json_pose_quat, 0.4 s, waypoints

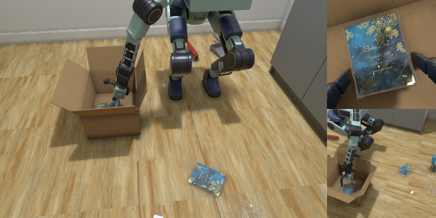R 88 -512 33, 0 -37 -93, -100 0 0, 131. Camera 1048 -328 951, -71 8 -70, 11 99 0
{"arm": {"position": [0.088, -0.512, 0.033], "rotation": [0.133, 0.695, -0.694, 0.132], "gripper": 0.131}}

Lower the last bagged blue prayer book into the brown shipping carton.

{"arm": {"position": [0.093, -0.507, 0.184], "rotation": [0.143, 0.706, -0.678, 0.146]}}
